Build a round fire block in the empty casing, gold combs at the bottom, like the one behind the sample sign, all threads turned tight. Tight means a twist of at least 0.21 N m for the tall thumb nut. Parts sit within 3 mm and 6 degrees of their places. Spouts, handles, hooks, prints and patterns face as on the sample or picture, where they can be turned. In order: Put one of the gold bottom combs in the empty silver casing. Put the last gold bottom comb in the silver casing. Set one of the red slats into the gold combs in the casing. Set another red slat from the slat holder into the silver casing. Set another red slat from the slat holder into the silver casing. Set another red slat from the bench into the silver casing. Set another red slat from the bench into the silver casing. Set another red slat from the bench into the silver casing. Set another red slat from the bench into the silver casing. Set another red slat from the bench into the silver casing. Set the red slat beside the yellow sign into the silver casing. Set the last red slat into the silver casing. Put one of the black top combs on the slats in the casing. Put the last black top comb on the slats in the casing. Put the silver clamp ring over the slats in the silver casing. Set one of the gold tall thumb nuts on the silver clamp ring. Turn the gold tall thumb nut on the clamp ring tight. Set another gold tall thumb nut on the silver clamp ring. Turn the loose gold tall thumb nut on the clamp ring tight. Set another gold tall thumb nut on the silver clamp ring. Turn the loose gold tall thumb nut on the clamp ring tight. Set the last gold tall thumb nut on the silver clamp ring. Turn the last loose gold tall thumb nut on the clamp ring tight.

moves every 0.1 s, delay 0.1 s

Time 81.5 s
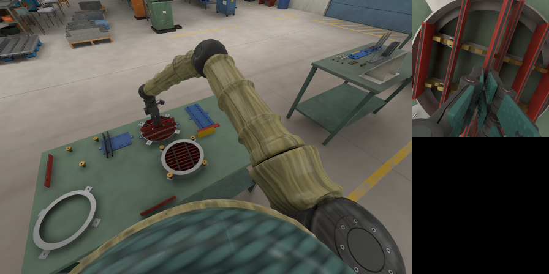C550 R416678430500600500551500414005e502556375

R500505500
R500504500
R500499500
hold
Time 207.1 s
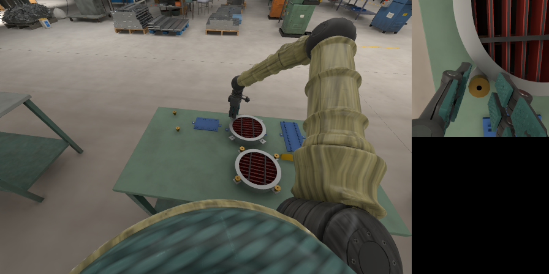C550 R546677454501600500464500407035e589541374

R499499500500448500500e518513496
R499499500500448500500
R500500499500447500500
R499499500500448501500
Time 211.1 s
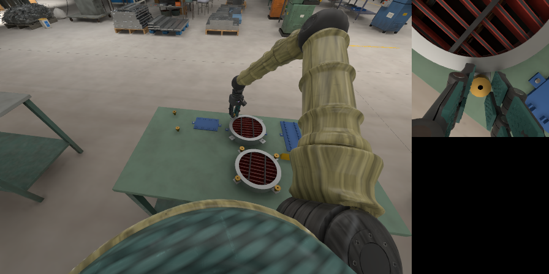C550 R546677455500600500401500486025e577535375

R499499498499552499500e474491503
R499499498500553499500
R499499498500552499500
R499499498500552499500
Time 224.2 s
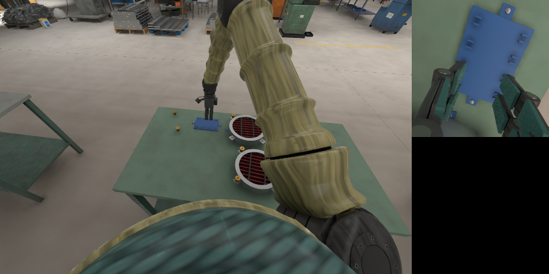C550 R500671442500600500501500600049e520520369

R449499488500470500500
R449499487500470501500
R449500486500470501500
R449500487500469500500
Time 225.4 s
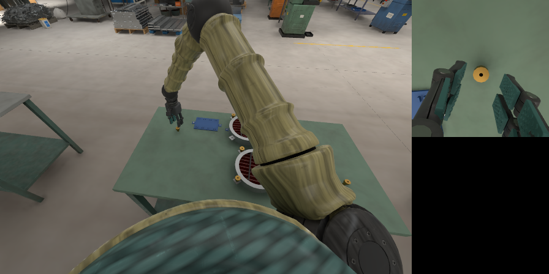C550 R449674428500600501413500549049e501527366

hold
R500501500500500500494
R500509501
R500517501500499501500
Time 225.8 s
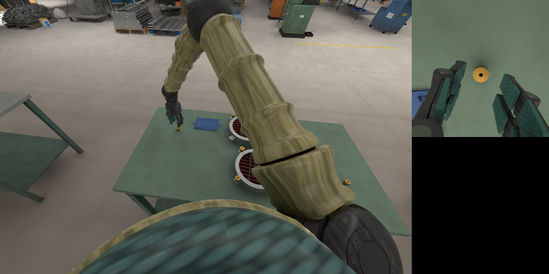C550 R449674428500600501413500549045e501527366

R500522501
R500523500
R499518499
R500513499500500500500
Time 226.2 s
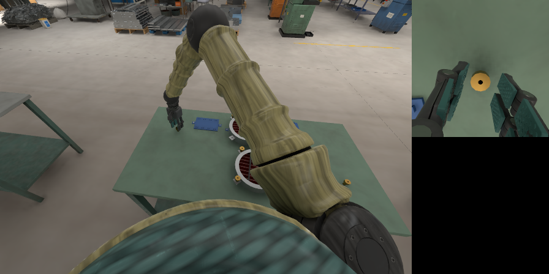C550 R449684428499600500412499548043e500534368

R500506500
hold
hold
R500499499500500500460
R500499500500500500460
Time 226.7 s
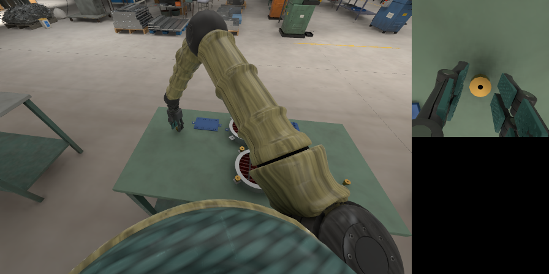C550 R449686429499600500412499548043e499537369

R500500500500500500460
hold
hold
hold
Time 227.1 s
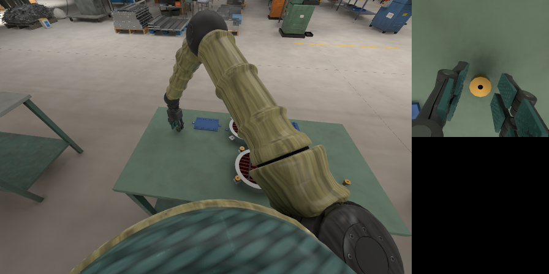C550 R449686429499600500412499548043e500537369

R500499500500500500462
R500500500
hold
hold
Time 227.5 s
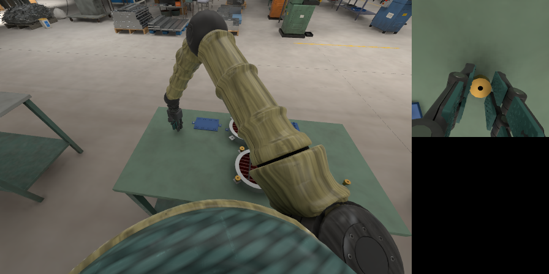C550 R449686429499600500412499548025e500537369

R501493499
R503485499
R510477497
R519472495e518473496
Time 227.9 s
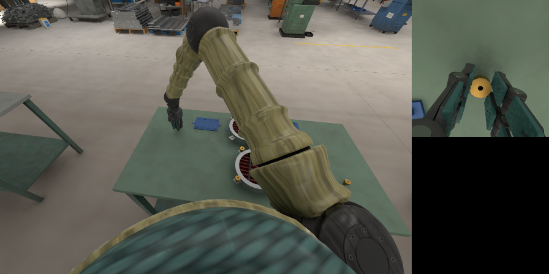C550 R450682428499600500412499548025e502531368

R527468493500499500500e525467495
R533466491499496499500e529465494
R536473490499487499500
R536483490499477500500
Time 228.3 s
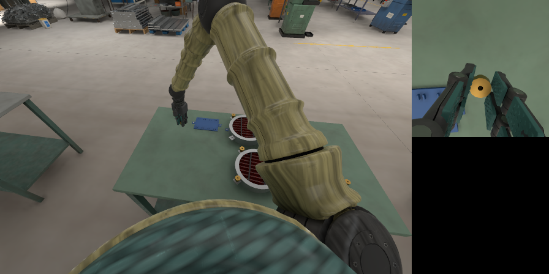C550 R463669425499600501410499543025e514517366

R535493491499471500500
R533498492500469500500
R532500492500468500500
R531499491500468499500e540500505
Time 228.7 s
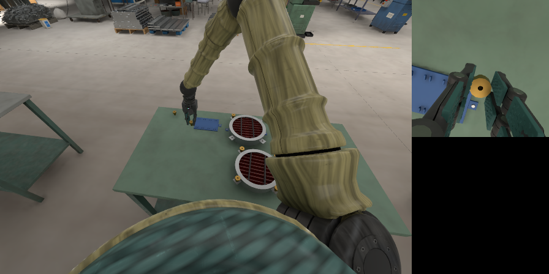C550 R476666422499600500400499507025e527514367

R531500491499469499500e541501504
R532500492499469500500e540501502
R532500492500469500500e541501501
R531499491500468500500
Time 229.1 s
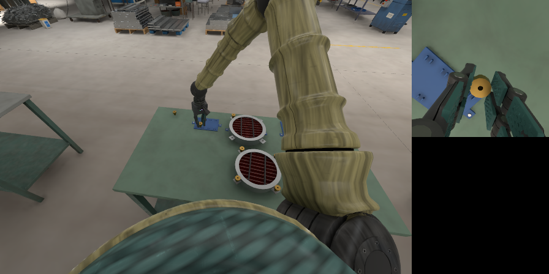C550 R490666419500600500409500459025e545513369

R531499491500469500500
R532500491500469500500
R531499492500469500500
R531499492500468499500e542506495
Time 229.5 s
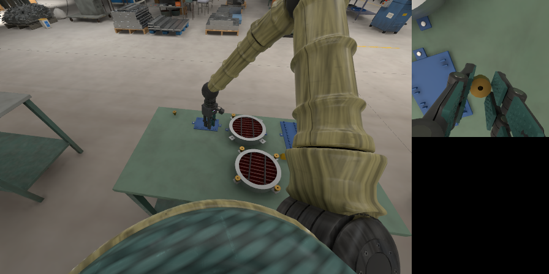C550 R505666415500600500438500421025e564514369

R531500491500468499500
R532500491500469500500
R531499492500469500500
R531499491500468500500e542509489
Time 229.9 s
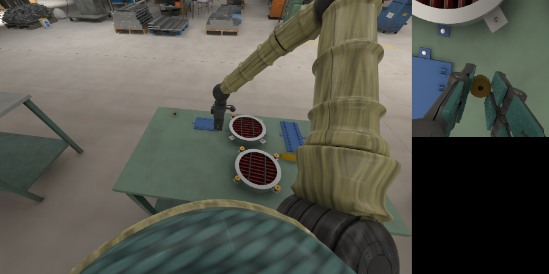C550 R521666411500600500488500401025e586517365

R531500491500469500500e542510488
R532501492500469500500e540511487
R528505492500472499500e533512490
R523510493500477499500e524513494
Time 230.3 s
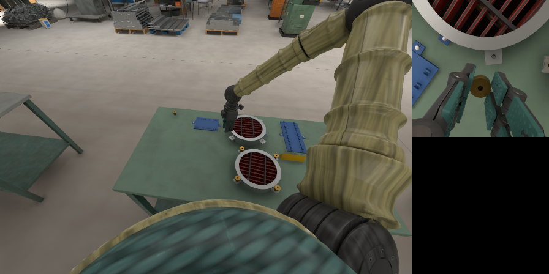C550 R533666408499600501530501405025e600521361

R513515496500486500500
R505516498500494500500
R500510500
hold
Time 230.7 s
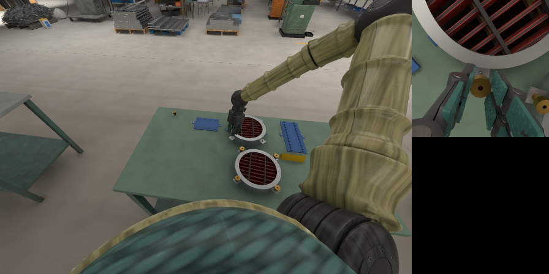C550 R540672407500600501552501414025e607526360

hold
hold
R500499499
R500502499499500500500
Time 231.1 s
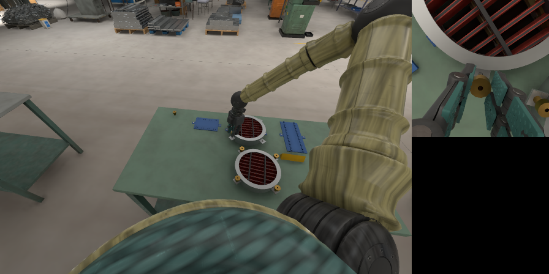C550 R540673407500600501552501414025e606526361

R500504499
R500504499
R499504500
R499504500
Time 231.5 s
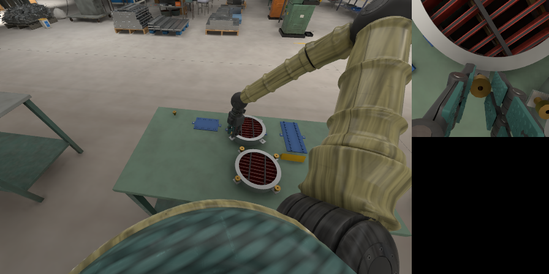C550 R540675407500600500552500414025e606527361

R499504500
R499505499
R500504499
R500502499
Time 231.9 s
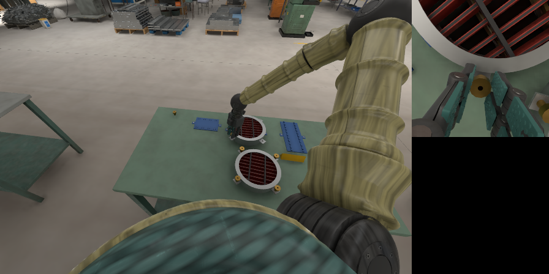C550 R540677407500600500552500414025e605528362

R499499499
hold
hold
hold
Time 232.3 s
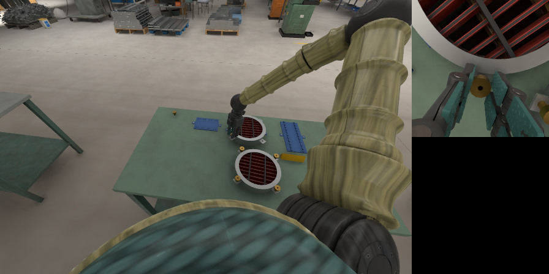C550 R540677407500600500552500414025e604528362

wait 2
R500499499500513500500
R500499499500529500500
R499499499499541499500e485489503
R499499499499549499500
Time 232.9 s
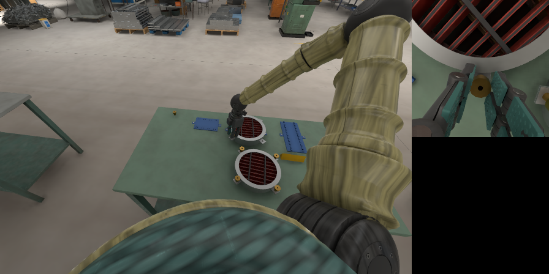C550 R540677407499600500532500405025e602526363

R499499499500553500500e476484503
R499499499500555499500
R499499499500554499500e468483504
R499499499500554499500
